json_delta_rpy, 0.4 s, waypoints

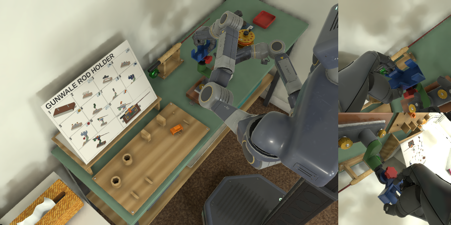R 506 -246 204, 100 -3 -4, 2 94 -34, 33, tips 15 12 125, 16 76 125, 6 44 74, -10 40 65, -21 39 59. L 559 -197 225, -1 0 -100, -100 2 1, 38, tips 13 -21 124, 23 -73 126, 7 -74 125, -10 -43 56, -22 -42 51. Base. Camera 22 683 1252, 35 -42 -83, -77 -64 0

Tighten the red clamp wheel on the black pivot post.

{"right": {"position": {"x": -4.0, "y": 24.9, "z": -16.8}, "rotation": {"roll": 14.7, "pitch": 0.4, "yaw": -0.7}, "grip": 0.36, "thumb": {"thumb_x": 0.0, "thumb_y": 0.5, "thumb_z": 0.0}, "index": {"index_x": -0.9, "index_y": 4.8, "index_z": 1.0}, "middle": {"middle_x": 0.0, "middle_y": 0.0, "middle_z": 0.9}, "ring": {"ring_x": 0.0, "ring_y": 0.0, "ring_z": 1.4}, "little": {"little_x": 0.1, "little_y": 0.0, "little_z": 1.4}}, "left": {"position": {"x": 0.0, "y": -0.2, "z": 0.8}, "rotation": {"roll": 0.1, "pitch": 0.0, "yaw": -0.1}, "grip": 0.24, "thumb": {"thumb_x": 2.7, "thumb_y": -30.1, "thumb_z": -9.0}, "index": {"index_x": -1.4, "index_y": 16.2, "index_z": -3.9}, "middle": {"middle_x": -0.4, "middle_y": 15.9, "middle_z": -5.1}, "ring": {"ring_x": -0.2, "ring_y": 0.5, "ring_z": -0.1}, "little": {"little_x": 0.3, "little_y": -0.1, "little_z": 0.0}}, "base": {"forward": -0.1, "left": 0.0, "turn_left": 0.0}}
